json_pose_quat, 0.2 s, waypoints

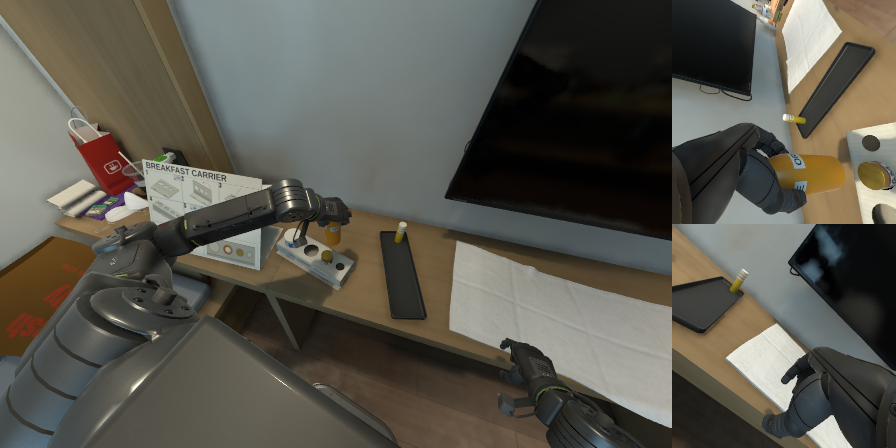R 401 -239 79, 20 3 -98, 97 14 21, 27, tips 12 12 105, 12 67 106, 5 37 62, -8 34 55, -18 33 50. L 484 248 198, 37 30 -88, -64 77 0, 41, tips 13 -12 105, 17 -65 105, 3 -65 106, -11 -60 102, -23 -60 91. Base. Camera 122 38 656, 59 32 -74, 48 -88 0
{"right": {"position": [0.401, -0.239, 0.079], "rotation": [0.067, 0.652, 0.751, 0.079], "gripper": 0.027, "thumb": [0.012, 0.012, 0.105], "index": [0.012, 0.067, 0.106], "middle": [0.005, 0.037, 0.062], "ring": [-0.008, 0.034, 0.055], "little": [-0.018, 0.033, 0.050]}, "left": {"position": [0.484, 0.248, 0.198], "rotation": [0.229, -0.328, 0.913, 0.080], "gripper": 0.041, "thumb": [0.013, -0.012, 0.105], "index": [0.017, -0.065, 0.105], "middle": [0.003, -0.065, 0.106], "ring": [-0.011, -0.060, 0.102], "little": [-0.023, -0.060, 0.091]}, "base": [0.000, 0.000, 0.000]}

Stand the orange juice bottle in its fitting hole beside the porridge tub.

{"right": {"gripper": 0.028, "thumb": [0.012, 0.012, 0.104], "ring": [-0.009, 0.034, 0.055]}, "left": {"position": [0.472, 0.300, 0.183], "rotation": [0.219, -0.408, 0.880, 0.105], "gripper": 0.026, "thumb": [0.013, -0.033, 0.100], "index": [0.017, -0.053, 0.103], "middle": [0.003, -0.058, 0.104], "ring": [-0.011, -0.057, 0.102]}}
